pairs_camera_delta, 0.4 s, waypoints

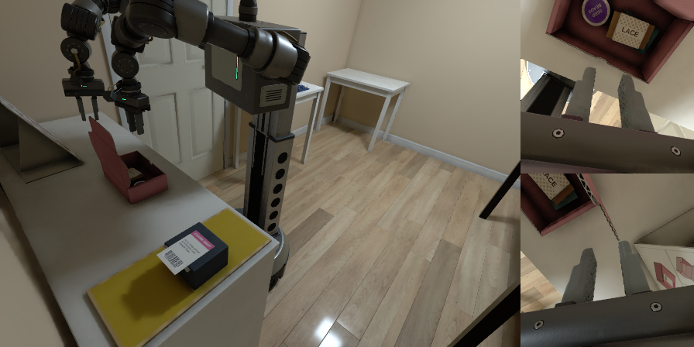R -580 -194 893, -11 88 47, -84 17 -52, 26. L -415 -149 880, -9 84 53, -87 -33 36, 26. Base. Camera 1407, 9 -83 -55

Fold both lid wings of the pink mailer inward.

R: position x=+1 y=+7 z=-12 rotation rx=+5.7 ry=-11.6 rz=-7.0 | L: position x=+31 y=+10 z=-47 rotation rx=-3.6 ry=+28.3 rz=+18.0 | base forward=+0 left=+0 turn_left=+0.0
